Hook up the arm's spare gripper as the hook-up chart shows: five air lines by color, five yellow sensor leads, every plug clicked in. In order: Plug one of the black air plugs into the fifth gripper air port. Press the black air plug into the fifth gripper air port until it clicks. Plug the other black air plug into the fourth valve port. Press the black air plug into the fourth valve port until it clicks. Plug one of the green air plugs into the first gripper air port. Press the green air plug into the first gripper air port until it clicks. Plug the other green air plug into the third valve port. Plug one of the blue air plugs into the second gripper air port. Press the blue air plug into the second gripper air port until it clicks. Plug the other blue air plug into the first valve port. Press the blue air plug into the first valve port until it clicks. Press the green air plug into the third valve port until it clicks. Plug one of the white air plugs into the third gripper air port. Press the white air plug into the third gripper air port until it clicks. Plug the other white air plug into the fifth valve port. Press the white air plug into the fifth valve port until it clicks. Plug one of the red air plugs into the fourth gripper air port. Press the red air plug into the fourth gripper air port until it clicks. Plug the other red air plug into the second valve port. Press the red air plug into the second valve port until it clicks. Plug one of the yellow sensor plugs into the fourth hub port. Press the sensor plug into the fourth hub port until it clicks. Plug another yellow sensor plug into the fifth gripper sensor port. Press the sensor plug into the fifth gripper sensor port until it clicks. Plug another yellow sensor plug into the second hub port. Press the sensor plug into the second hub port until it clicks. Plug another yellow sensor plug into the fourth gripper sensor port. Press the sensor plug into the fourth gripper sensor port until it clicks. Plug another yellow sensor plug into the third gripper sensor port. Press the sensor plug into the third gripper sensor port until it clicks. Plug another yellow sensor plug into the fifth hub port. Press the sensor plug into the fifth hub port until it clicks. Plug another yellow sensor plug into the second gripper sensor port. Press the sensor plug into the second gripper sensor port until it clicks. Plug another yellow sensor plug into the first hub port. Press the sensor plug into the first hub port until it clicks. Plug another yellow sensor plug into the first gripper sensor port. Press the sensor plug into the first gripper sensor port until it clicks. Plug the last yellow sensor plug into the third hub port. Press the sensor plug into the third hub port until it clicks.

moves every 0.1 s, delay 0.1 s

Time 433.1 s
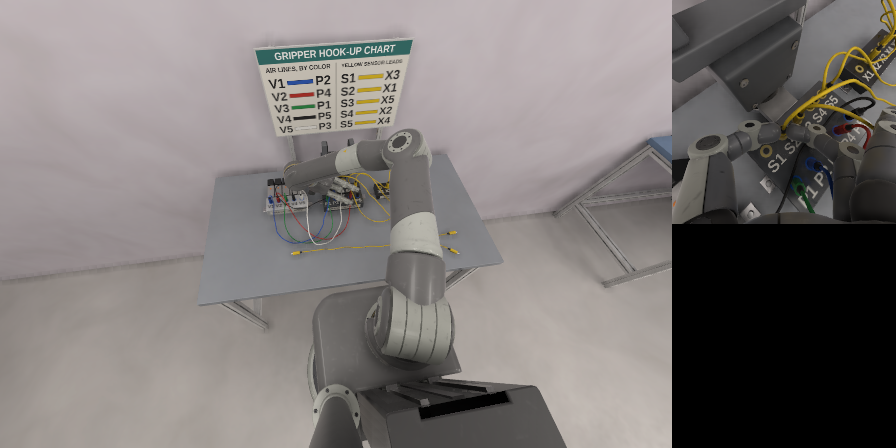C559 R498709430546573551577496436005t500484658i530623658m500513661r470626656e545607365

R500502500
R501503499
R501506499
R501508499
R501511499
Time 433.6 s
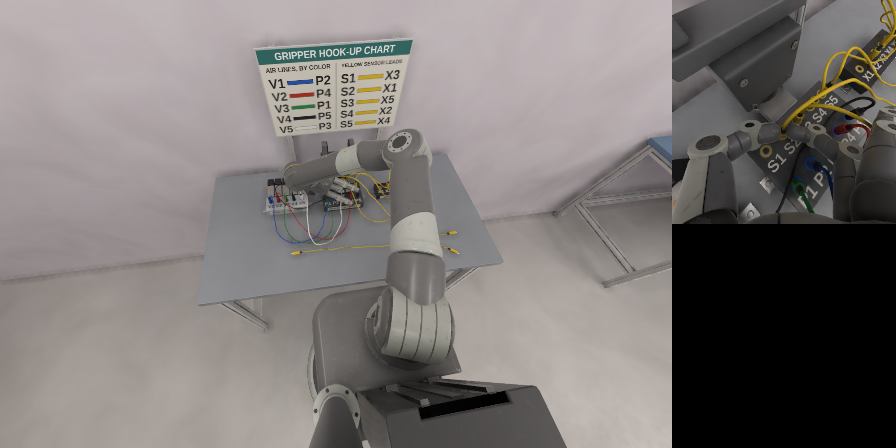C559 R498709430546573551577496436005t500484658i530622659m500513661r470626656e545607365

R501514499
R501513499e499510501
R501510500e500510501
R501507500
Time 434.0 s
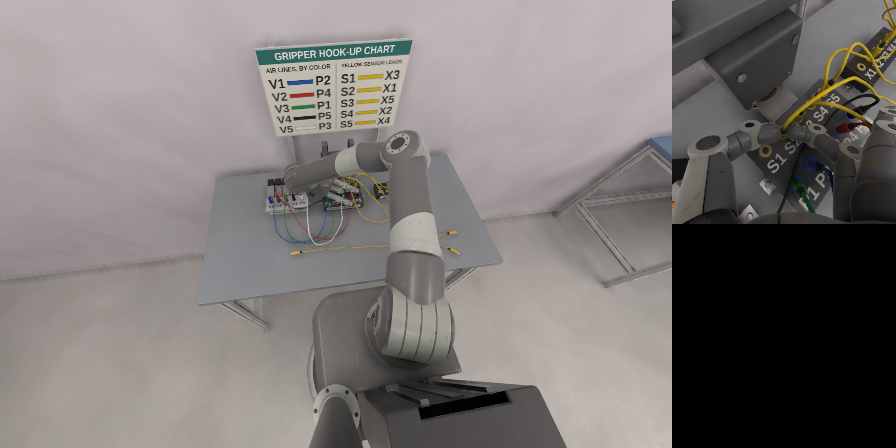C559 R498711430546572552577496436005t500484657i530622659m500513660r470626656e544608366

R501504500
R501501500
R501499500
hold
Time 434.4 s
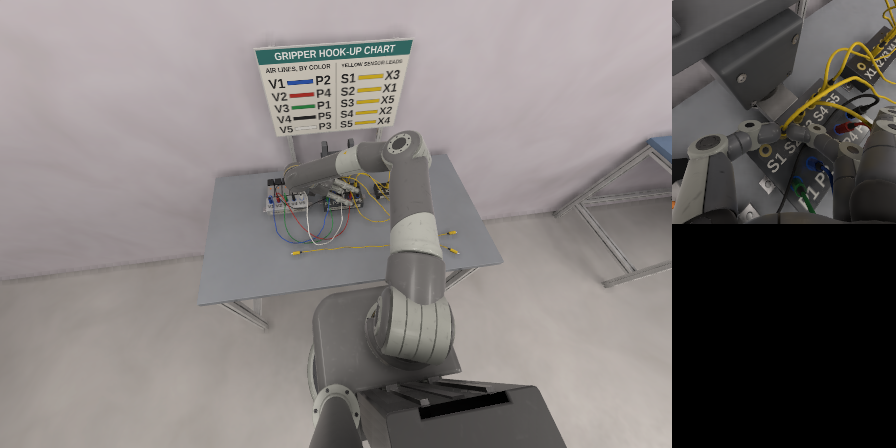C559 R498711430546573551577496436005t500484658i530622659m500513661r470626656e545608365

hold
hold
Rt500498500i500503498m500492494r500499501
Rt500490502m500512499
Rt500488501m500514498
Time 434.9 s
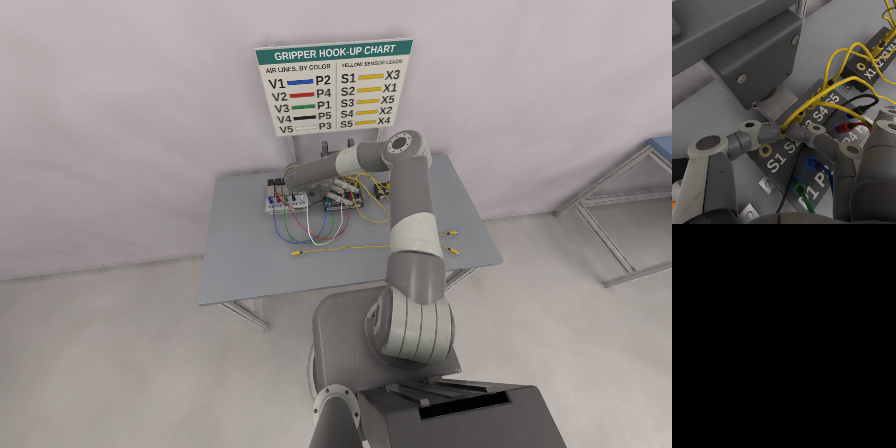C559 R498710429546573551577496436005t500484658i530622659m500512661r470626656e545608365

Rt500489501m500516500
Rt500496499m500511500
Rt500501499m500507500
hold
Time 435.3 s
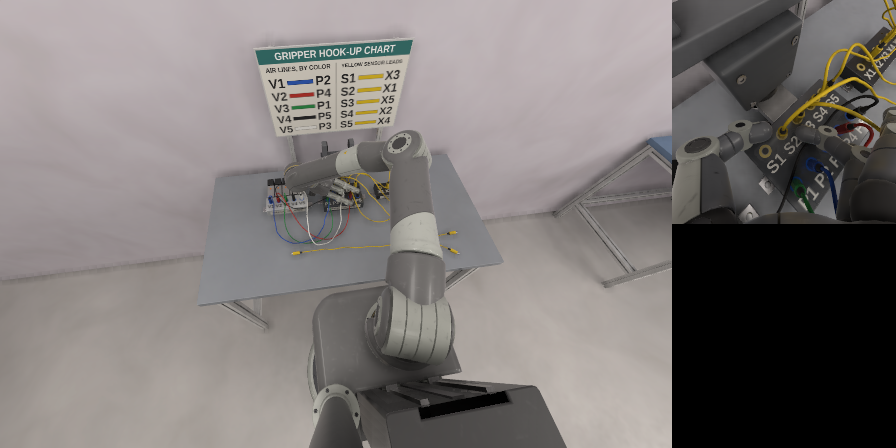C559 R498710430546573551577496436030t500473659i530624657m500526659r470625657e545608365

R499499499m500502501
R498498497m500500501
R497496495m500499502
R494493493m500498501
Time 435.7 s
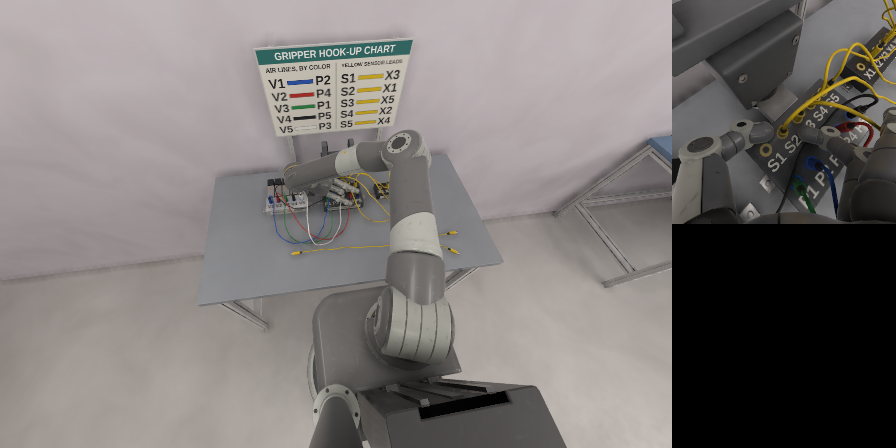C559 R497710429546573551577496436030t500475658i530625657m500528659r470625657e544607365

R490488489m500497501
R488483486m500497500e494488499
R487476485m500497500e494483498
R487470486m500497500e493478497
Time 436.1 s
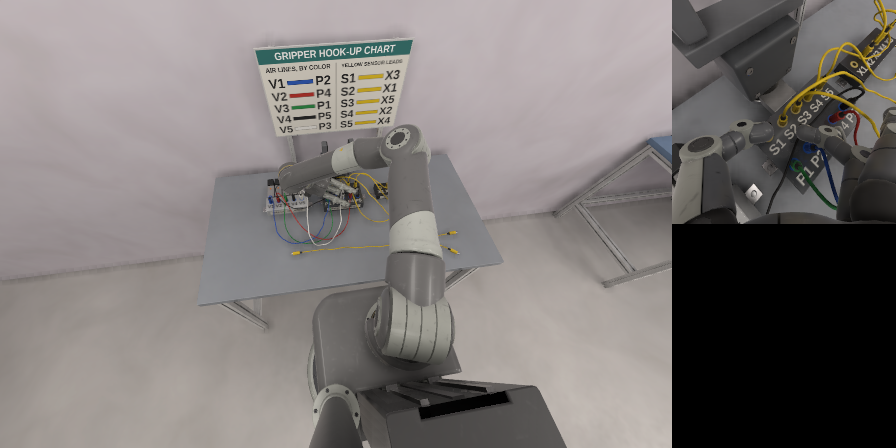C559 R494706425545573551577496436027t500475658i530625657m500526660r470625657e543603365

R491466486500501499500e496473495
R498465486500503499500e499473494
R510470486499506500500
R523478485499509500500
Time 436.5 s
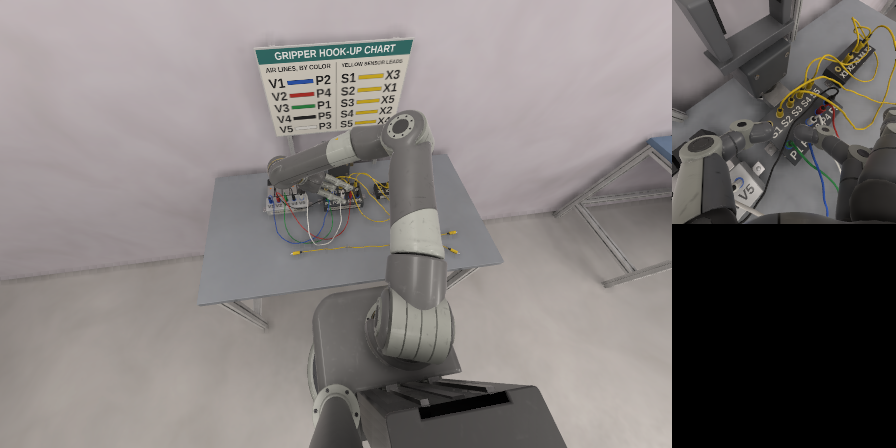C559 R490690418546572551576496435024t500475658i530625657m500523660r470625657e542592363

R536488482499512499500e514479492
R544497479498514499500e518483492
R548501478498515499500e519485491
R549502477498516499500e521485490
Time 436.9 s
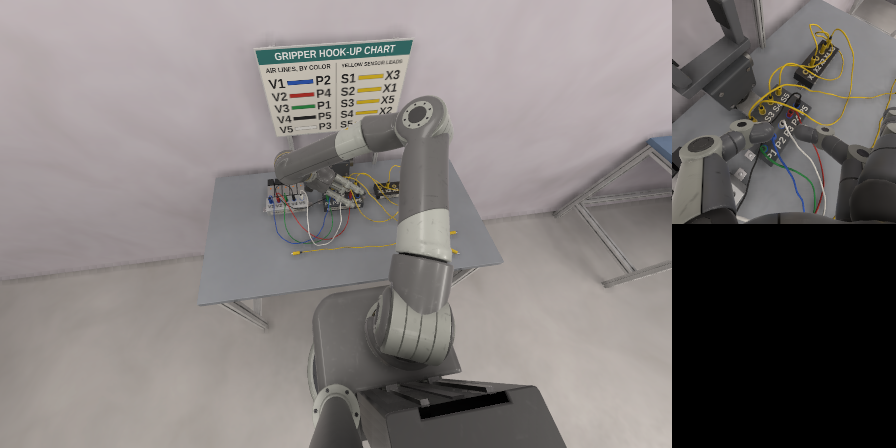C559 R504685410554573542565496424024t500475658i530625657m500522660r470625657e548582359

R549502477498516500500e521487490
R549502478498516500500e522488489
R550503478498516499500e522489489
R550503478499516499500e523490488
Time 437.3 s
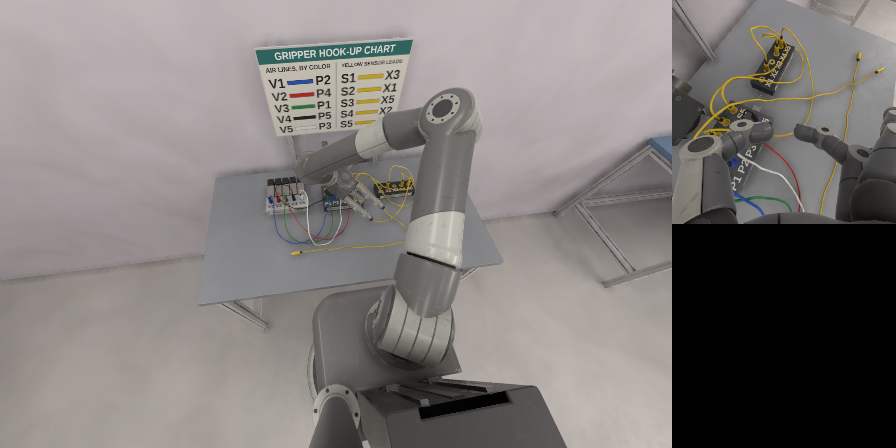C559 R526685399562574527546494411024t500475658i530625657m500522660r470625657e558575354

R549502477499516499500e524491487
R549502477498516500500e525491485
R549502477498516500500e524493485
R549502478498515499500e525494484
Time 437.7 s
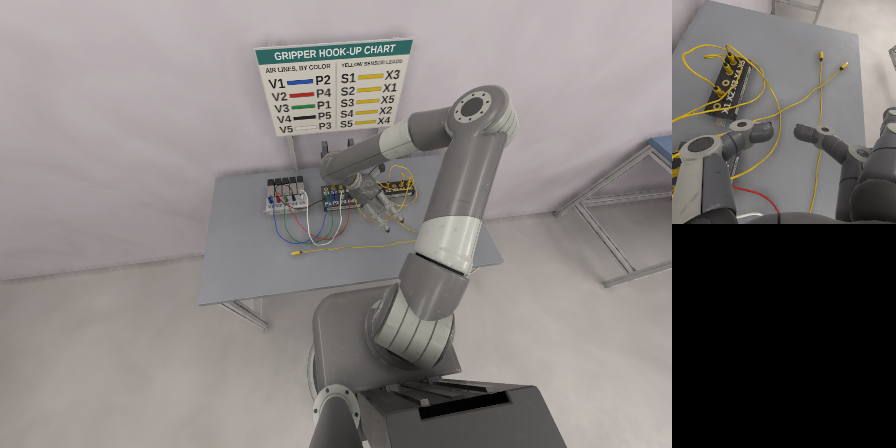C559 R548686389566574510523492403024t500475658i530625657m500522660r470625657e570571348

R549502478498515499500e525495483
R549502477498516500500e525495482
R549502478499515500500e525495481
R549502478499515499500e525497480
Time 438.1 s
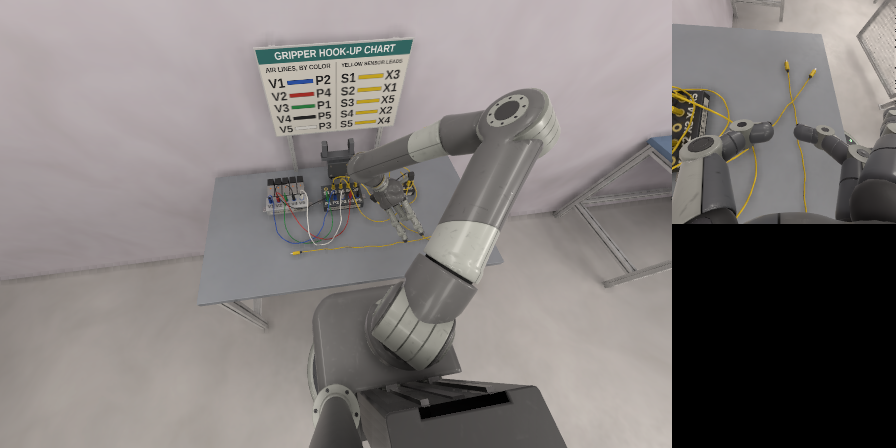C559 R570687378567574492500490400024t500475658i530625657m500522660r470625657e581568340

R549502477498515499500e523498480
R548502478498515500500e522499480
R546506479499514500500e521502482
R542511481499513500500e520508486
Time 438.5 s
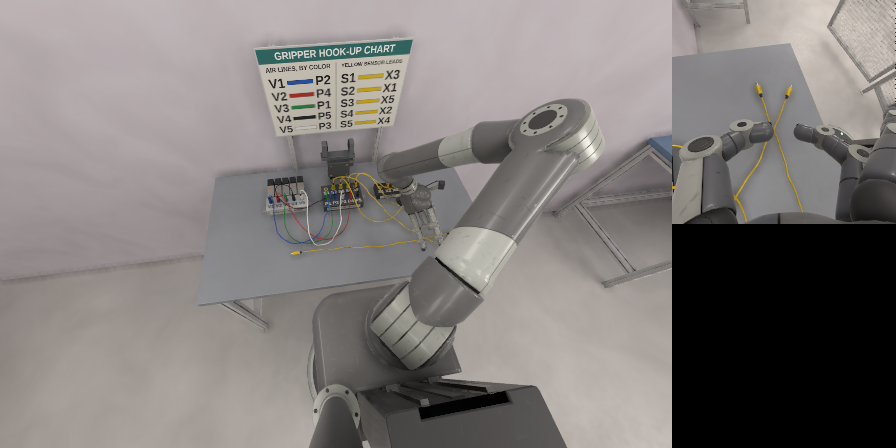C559 R592688368563573476477488403024t500475658i530625657m500522660r470625657e592567331

R535518484499511499500e518514492
R529526486499509499500e518520496
R525532488500507500500e516525500
R522535491500506500500e514527502
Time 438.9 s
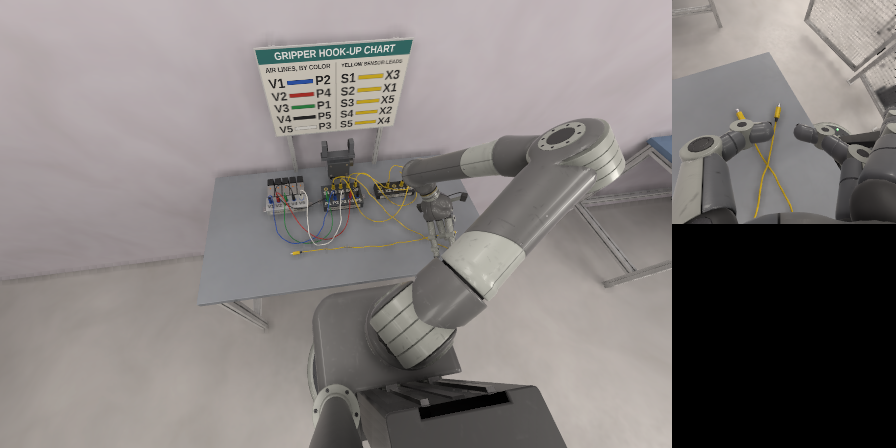C559 R608696360558573464460487409024t500475658i530625657m500522660r470625657e601574327

R518533492500505500500e512527502
R514528493500504500500e510524501
R510519495
R507512497501501500500
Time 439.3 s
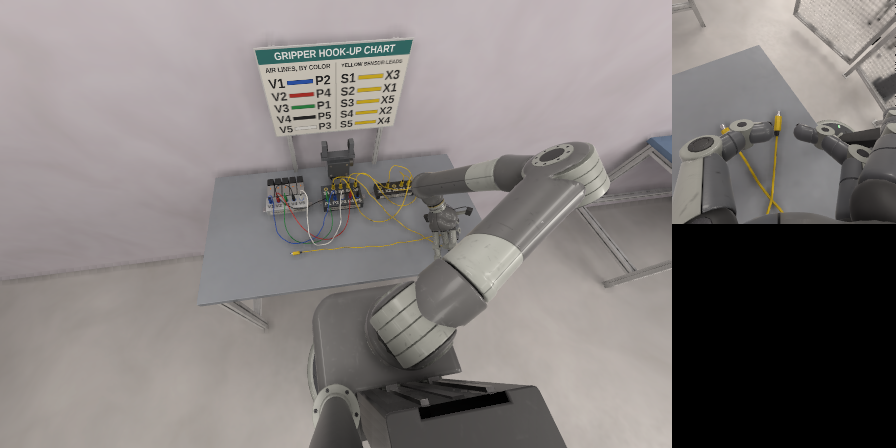C559 R617711356555572458452486413024t500475658i530625657m500522660r470625657e606585327

R503505499
R501501499500500500500
hold
hold
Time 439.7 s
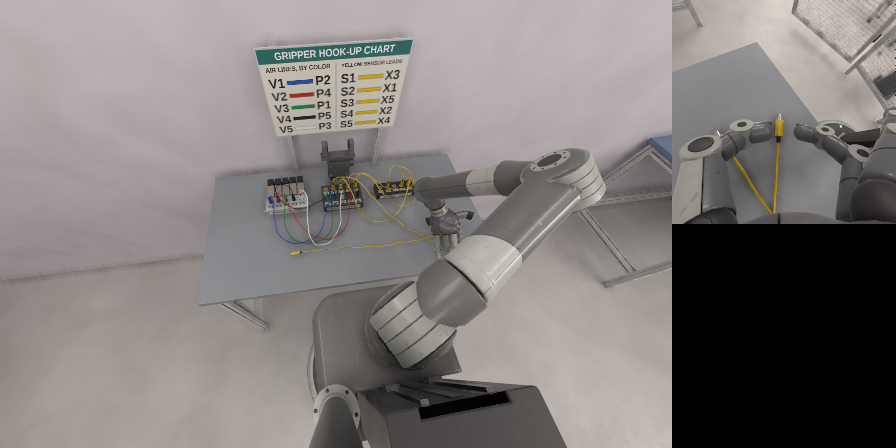C559 R619714355555573458451486414024t500475658i530625657m500522660r470625657e607588327

hold
hold
R499500501
R499499501
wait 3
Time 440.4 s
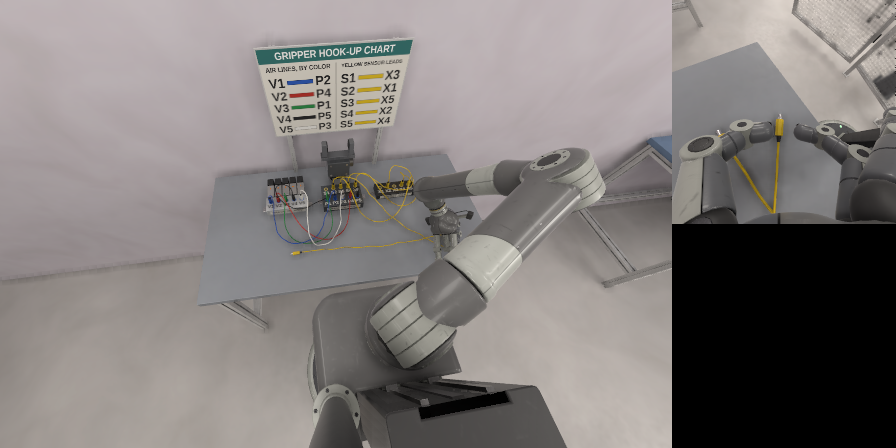C559 R618714356555573458452486414024t500475658i530625657m500522660r470625657e607588327

R500503500
R500507499
R500511499500501500500
R500514500e502513503
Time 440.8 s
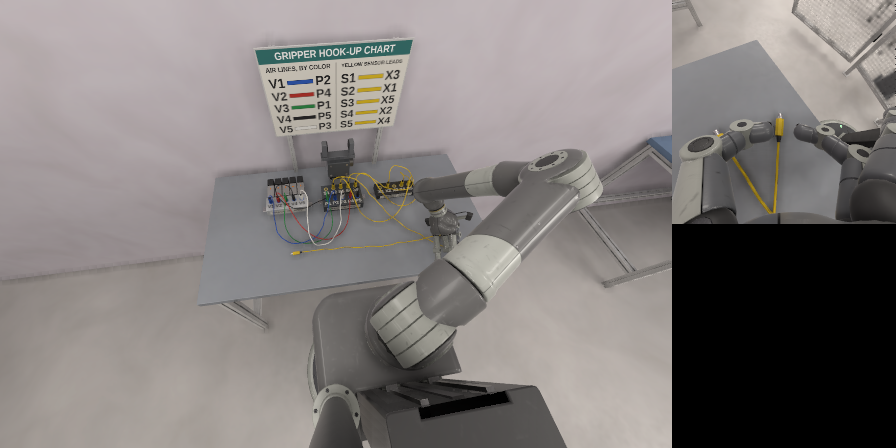C559 R619716355554573458451486414024t500475658i530625657m500522660r470625657e607589328

R499516500e502514503
R500516499e501514504
R500513500e501512503
R499509500500500500500e501509502
